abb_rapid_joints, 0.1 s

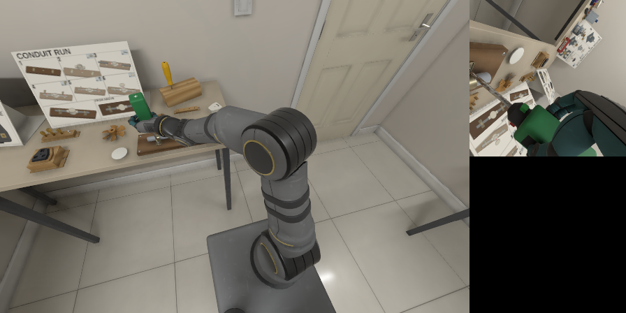R joints -10 18 19 111 -34 -32 -63, 557 304 167, 97 16 -17, -16 99 -1, 36, tips 13 15 104, 20 64 105, 5 64 105. Torso joints 463. Base. Head -16 53. Camera 11 139 577, 58 -16 -80, -27 -96 0
MoveAbsJ [-9.8,17.5,19.1,111.0,-34.4,-31.9,-62.8], vmax, fine, tool0;
g_MoveTo 36.5;
Set_thumb [12.7,14.7,104.5];
Set_index [19.8,63.7,105.0];
Set_middle [4.7,63.8,104.9];
Set_torso [463.3];
Set_base [0.0,0.0,0.0];
Set_head [-15.6,52.9];

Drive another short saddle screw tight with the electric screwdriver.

MoveAbsJ [-6.7,18.5,20.4,109.9,-44.0,-33.6,-55.6], vmax, fine, tool0;
g_MoveTo 21.6;
Set_thumb [17.7,39.8,97.5];
Set_index [19.1,50.1,102.2];
Set_middle [4.3,54.2,102.8];
Set_base [-0.1,0.0,0.0];
Set_head [-15.7,52.9];
